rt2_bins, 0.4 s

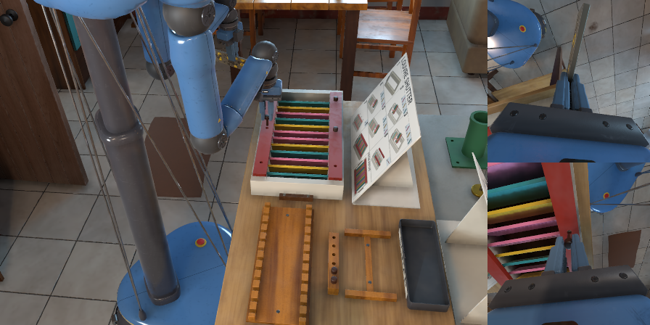R 335 -24 119, 0 0 -100, -88 48 0, 14. L 352 331 145, 6 2 -100, 84 54 6, 7. Base. Camera -171 -1277 1118, 24 71 -66, 93 -36 -6

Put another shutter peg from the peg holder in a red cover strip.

0 127 127 118 128 128 128 255 128 128 128 128 128 128 255 128 128 128
